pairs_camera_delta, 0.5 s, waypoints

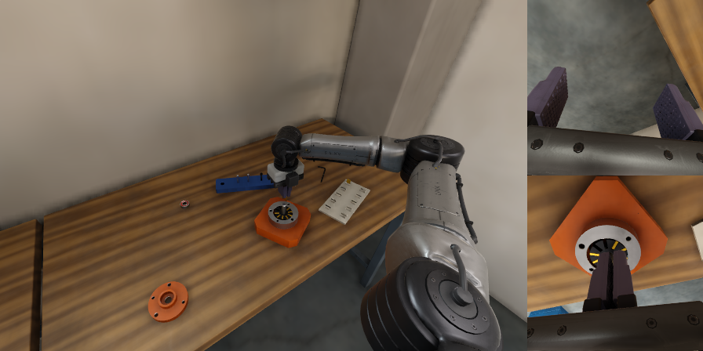R 64 47 771, 1 76 65, 90 -29 33, 3. L -366 321 178, 0 76 65, 26 -62 74, 94. Base. Head -75 40. Camera 1518, 0 -76 -65

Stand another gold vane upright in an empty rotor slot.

R: position x=-12 y=+10 z=+3 rotation rx=+0.0 ry=+0.1 rz=+0.3 grip=-3 | L: position x=+1 y=+0 z=+0 | base forward=+0 left=+0 turn_left=+0.0
